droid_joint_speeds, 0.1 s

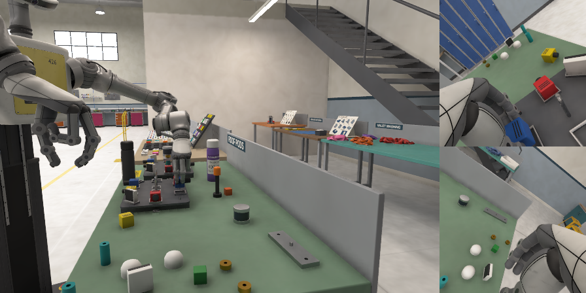R joints 36 87 -42 122 67 -49 32, 594 -393 259, 1 1 -100, 94 34 1, 28, tips 15 29 134, 25 73 136, 7 72 135, -11 43 71. L joints 48 56 -71 116 56 -42 11, 567 132 84, 0 0 -100, -46 89 0, 29, tips 15 -27 134, 26 -71 136, 7 -72 135, -11 -46 60. Torso joints 764. Base. Camera 982 -786 349, -27 95 -15, 96 27 -1

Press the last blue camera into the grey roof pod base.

[0.00, 0.00, 0.00, 0.00, 0.00, 0.00, 0.00, 0.73, 0.000, 0.000, 0.000, 0.000, 0.000, 0.000, 0.000, 0.000, 0.000, 0.000, 0.000, 0.000, 0.01, -0.01, 0.00, -0.02, 0.02, 0.01, -0.02, 0.87, 0.000, 0.000, 0.000, 0.000, 0.000, 0.000, 0.006, -0.002, 0.009, 0.000, 0.000, 0.000, 0.000, 0.000, 0.000, 0.00]
